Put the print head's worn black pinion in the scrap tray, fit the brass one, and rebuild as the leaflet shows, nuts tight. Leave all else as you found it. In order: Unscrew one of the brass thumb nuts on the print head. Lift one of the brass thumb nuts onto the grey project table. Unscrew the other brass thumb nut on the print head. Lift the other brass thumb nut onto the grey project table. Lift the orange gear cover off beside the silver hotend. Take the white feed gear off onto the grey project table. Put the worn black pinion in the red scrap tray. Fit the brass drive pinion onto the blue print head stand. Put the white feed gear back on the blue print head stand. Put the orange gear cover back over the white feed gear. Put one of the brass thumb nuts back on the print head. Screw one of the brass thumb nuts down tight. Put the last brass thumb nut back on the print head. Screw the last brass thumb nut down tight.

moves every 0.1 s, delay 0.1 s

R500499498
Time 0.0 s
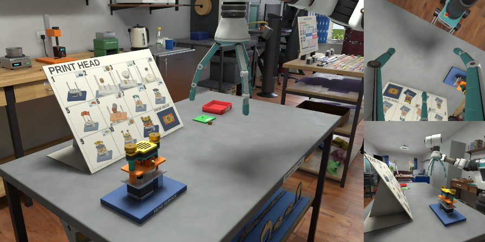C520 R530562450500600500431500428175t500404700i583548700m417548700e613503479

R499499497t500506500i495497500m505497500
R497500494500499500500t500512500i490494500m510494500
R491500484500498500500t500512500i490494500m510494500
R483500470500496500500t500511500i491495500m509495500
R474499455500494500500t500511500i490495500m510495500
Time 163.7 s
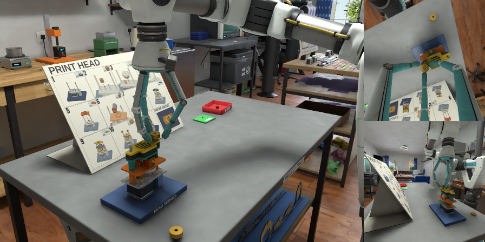C520 R485572414500600501400500501025t500481699i516509699m483509699e550510473

Rt500504500i501500500m504498500
Rt500504500m504498500
Rt500502499i496498499m503498499
Rt500508497i488493496m511494496
Rt500511496i484491495m514491494
R500499499500513500500i486492495
R500499499500537500500
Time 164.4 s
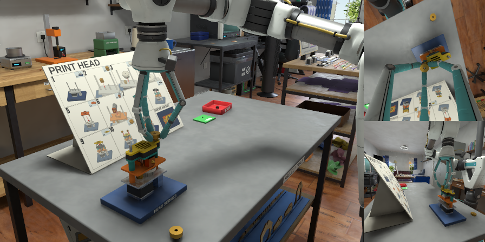C520 R485572414500600501400500502020t500484699i514508699m486508699e550510473

R500499499500559500500i487494496e503492500
R500499499500571500500i486495495
R500499499500575500500
R500499499500576500500t500512496i483494494m515490494
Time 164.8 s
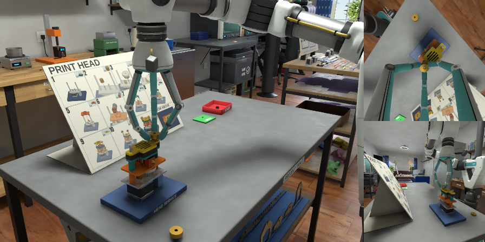C520 R485572414500600500421500562020t500484699i515507699m486508699e551507473

R500499499500576501500t500513496i482493494m517488493
R501499499500576501500t500515495i480492493m519487492
R501499499500576500500e504487498
R501499499500576500500
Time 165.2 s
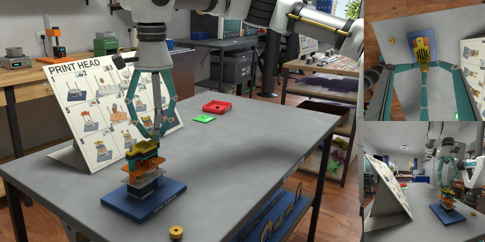C520 R485572414500600500498500600019t500484699i515507699m486508699e552503473

R501499499500576500500i479492492m518487492
R501499499500576500500
R501499499500577500500
R501499499500577500500
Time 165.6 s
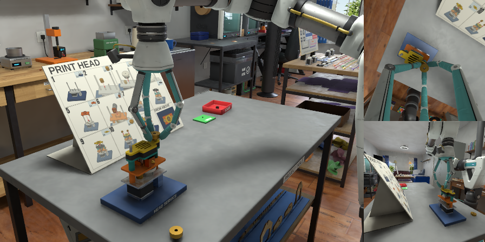C520 R485572414500600500576500565019t500484699i514507699m486507699e553499472

R501499499500577500500e503484494
R501499498500576500500
R501499498500576500500
R501499498500576500500i481493493
